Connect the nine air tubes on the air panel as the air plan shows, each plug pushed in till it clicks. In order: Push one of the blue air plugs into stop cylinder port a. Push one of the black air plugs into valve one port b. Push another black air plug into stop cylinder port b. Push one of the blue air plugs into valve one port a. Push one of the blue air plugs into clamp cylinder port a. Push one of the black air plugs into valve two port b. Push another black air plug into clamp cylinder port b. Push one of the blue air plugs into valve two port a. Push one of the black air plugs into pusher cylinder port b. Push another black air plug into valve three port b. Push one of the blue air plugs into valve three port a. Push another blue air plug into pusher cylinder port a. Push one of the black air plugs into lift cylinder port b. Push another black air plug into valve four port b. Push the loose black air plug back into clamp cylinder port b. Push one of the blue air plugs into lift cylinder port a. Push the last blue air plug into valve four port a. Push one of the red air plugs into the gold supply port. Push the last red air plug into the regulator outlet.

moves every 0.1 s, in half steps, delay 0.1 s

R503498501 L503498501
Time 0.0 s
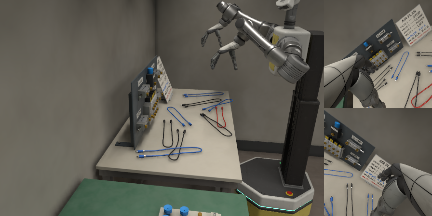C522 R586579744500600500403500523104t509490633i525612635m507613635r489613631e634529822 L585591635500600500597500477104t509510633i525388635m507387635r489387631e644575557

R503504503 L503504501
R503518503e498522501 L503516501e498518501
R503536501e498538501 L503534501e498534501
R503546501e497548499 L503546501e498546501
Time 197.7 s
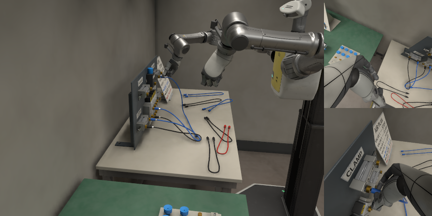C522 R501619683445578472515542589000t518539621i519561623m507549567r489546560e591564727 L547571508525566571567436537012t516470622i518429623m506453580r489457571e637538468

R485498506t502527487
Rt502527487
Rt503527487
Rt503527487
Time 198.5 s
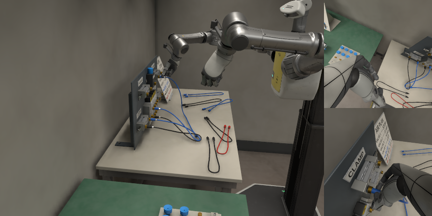C522 R500619683445578472515542589000t518539621i519561623m507549567r489546560e590564727 L547571508525566571567436537012t516470622i518429623m506453580r489457571e637538468

Rt503525488i505477485
R497498503t501512496i502489495
R501498502t500499500i500499500
R503498501i500501500
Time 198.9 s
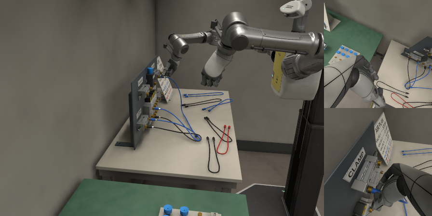C522 R500619683444578472515542589000t518539622i519562623m507549567r489546560e590564727 L547571508525566571567436537012t516470622i518429623m506453580r489457571e637538468

Rt500499500
R507496502i500500499
R511492502t500499500i500501500
R525486503500502500500t499494500i499506500m500499502r500499502
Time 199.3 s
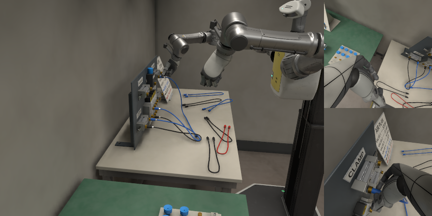C522 R500619683444578472515542589003t517537622i519564623m507549567r489546560e591563728 L546572508525566571567436537012t516470622i518429623m506453580r489457571e637538468

R538482505502506499500t499493500i499508500m500499506r500499505
R556480502504512499500t499495500i499506500m500499506r500497507
R574484497506518498500i500502500m500500507r500498507
R588494490508526499500m500500507r500499506
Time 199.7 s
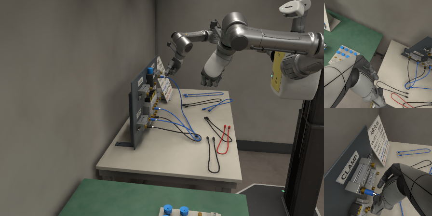C522 R509616684443579477520541589012t516531622i518571623m507547573r489544566e594560731 L547571508525566571567436537012t516470622i518429623m506453580r489457571e637538468

R599508483512534498500m500500506r500500504
R600524476513540495500e476488464
R597538469514544492500r500500501e466472446
R592550467514544492500m500500501r500500501e461468433
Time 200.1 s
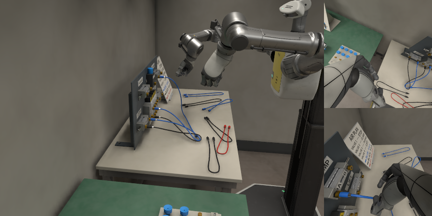C522 R529619681441580498542533584012t516531622i518571623m507547579r489544570e591556727 L547571508525566571567436537012t516470622i518429623m506453580r489457571e637538468

R588558466513544491500e458480424
R583566466513546489500e457486416
R579570465513546489500e457498411
R573576467512546487500e460508408
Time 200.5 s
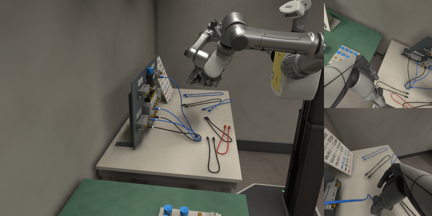C522 R546632674448582524569523569012t516531622i518571623m507547580r489544571e582553710 L547572508525566571567436537012t516470622i518429623m506453580r489457571e637538468

R569578467510544487500e465526415
R562582467509544486500e470542423
R559588469508544486500
R549590472506542487500
